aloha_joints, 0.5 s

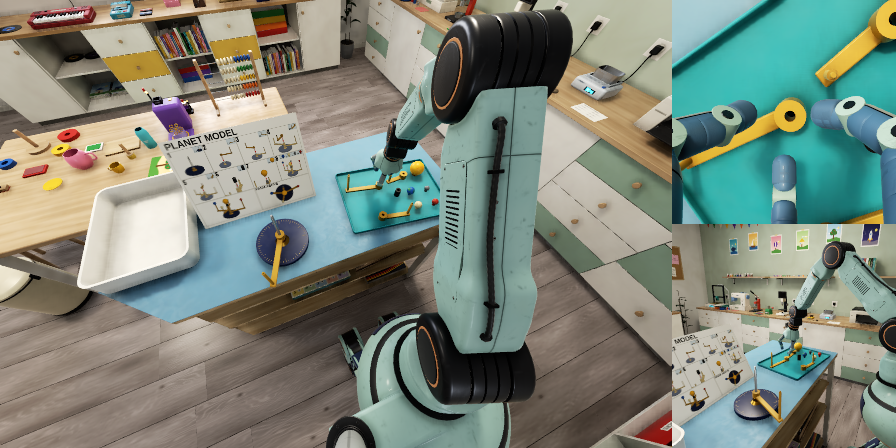R joints 19 33 104 10 17 132, 529 -192 81, 31 -10 -94, -89 -37 -26, 42, tips 0 -29 146, 25 14 146, -25 15 146. Torso joints 271. Base. Camera 36 185 705, 48 -19 -86, -36 -93 0
[0.337, 0.572, 1.809, 0.170, 0.292, 2.299, 0.30, 0.000, -0.029, 0.146, 0.025, 0.014, 0.146, -0.025, 0.015, 0.146, 0.271, 0.000, 0.000, 0.000]

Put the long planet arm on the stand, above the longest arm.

[0.334, 0.632, 1.756, 0.137, 0.336, 2.343, 0.30, 0.000, -0.029, 0.146, 0.025, 0.014, 0.146, -0.025, 0.015, 0.146, 0.271, 0.000, 0.000, 0.000]
